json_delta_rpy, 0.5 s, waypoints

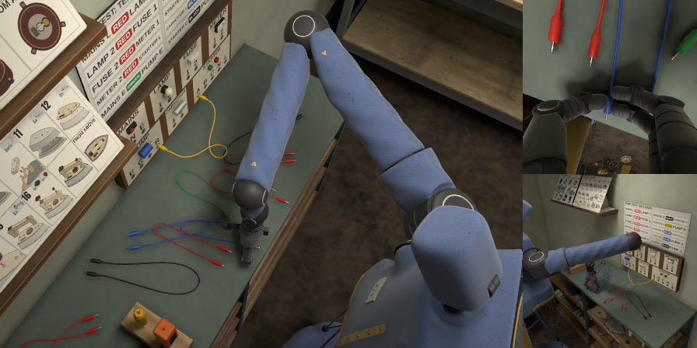R 497 -178 3, 0 1 -100, 24 -97 -1, 3, tips 0 -14 158, 15 10 159, -15 12 160. Base. Camera 353 367 1489, 12 -47 -87, -92 -37 7

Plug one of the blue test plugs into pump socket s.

{"arm": {"position": {"x": -0.5, "y": 0.4, "z": -3.1}, "rotation": {"roll": 0.1, "pitch": -0.4, "yaw": -0.2}, "grip": 0.14, "thumb": {"thumb_x": 0.0, "thumb_y": -9.4, "thumb_z": 1.8}, "index": {"index_x": 0.0, "index_y": 12.0, "index_z": 0.9}, "middle": {"middle_x": 0.0, "middle_y": 10.1, "middle_z": -0.3}}, "base": {"forward": 0.0, "left": 0.1, "turn_left": 0.0}}
